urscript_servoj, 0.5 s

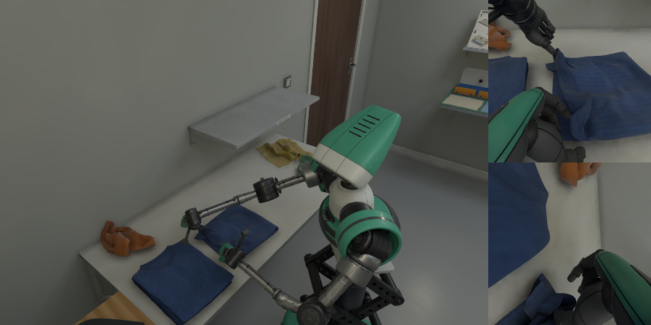R joints 73 4 -58 31 10 -93 38, 635 -249 56, -44 -46 -77, 84 -51 -17, 29, tips 15 17 124, 15 77 125, 6 43 74, -10 40 66, -21 39 60. L joints 40 20 -45 92 67 -64 15, 453 -77 56, -43 -46 -78, -78 63 6, 29, tips 15 -16 124, 15 -77 125, 6 -44 74, -10 -40 66, -21 -39 59. Torso joints 260. Base. Camera 457 976 1170, -3 -85 -53, -100 5 -2
servoj([1.2804, 0.0748, -1.0100, 0.5494, 0.1723, -1.6153, 0.6660]) # right
rq_move(179) # right
set_thumb([0.015, 0.017, 0.124]) # right
set_index([0.015, 0.077, 0.125]) # right
set_middle([0.006, 0.043, 0.074]) # right
set_ring([-0.010, 0.040, 0.066]) # right
set_little([-0.021, 0.039, 0.060]) # right
servoj([0.6957, 0.3419, -0.7843, 1.6000, 1.1764, -1.1099, 0.2676]) # left
rq_move(178) # left
set_thumb([0.015, -0.016, 0.124]) # left
set_index([0.015, -0.077, 0.125]) # left
set_middle([0.006, -0.044, 0.074]) # left
set_ring([-0.010, -0.040, 0.066]) # left
set_little([-0.021, -0.039, 0.059]) # left
set_torso([0.260])
set_base([0.000, 0.000, 0.0000])

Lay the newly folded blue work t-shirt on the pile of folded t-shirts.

servoj([1.3103, 0.1579, -0.9926, 0.7175, 0.2706, -1.6004, 0.6984]) # right
rq_move(177) # right
set_thumb([0.015, 0.016, 0.125]) # right
set_middle([0.007, 0.043, 0.074]) # right
servoj([0.7786, 0.4051, -0.7876, 1.7120, 1.0947, -1.1975, 0.3237]) # left
rq_move(177) # left
set_index([0.015, -0.078, 0.125]) # left
set_middle([0.006, -0.043, 0.073]) # left
set_base([0.000, 0.000, -0.0003])
